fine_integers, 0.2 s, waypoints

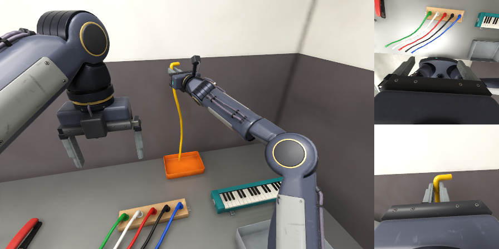R 794 -125 1432, 94 33 11, 33 -94 -2, 14. L 370 74 1376, 0 0 -100, 0 -100 0, 110. Base. Camera 62 -21 1628, 83 -19 -53, -22 -98 0
79405,-12472,143232,-19145,-3067,-21295,1373,37026,7425,137641,-31404,-1,27,11000,0,0,0

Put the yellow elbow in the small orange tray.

79383,-11278,141733,-19199,-3180,-21209,0,36999,7460,137646,-31413,-2,12,11000,-6,2,5
